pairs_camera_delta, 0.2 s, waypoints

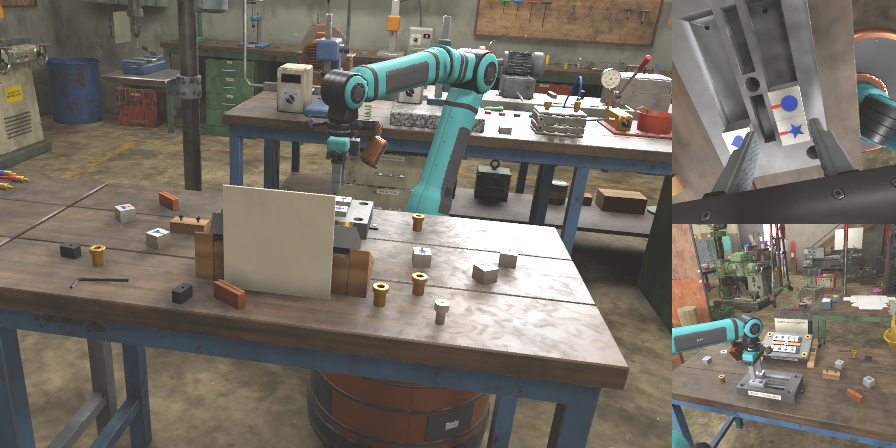R 5 -96 1430, -6 93 37, 16 -35 92, 52. Base. Camera 524, 5 -93 -36

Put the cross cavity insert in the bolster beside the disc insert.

position x=+51 y=+11 z=-28 rotation rx=-0.2 ry=+1.0 rz=+0.2 | base forward=+0 left=+0 turn_left=+0.0
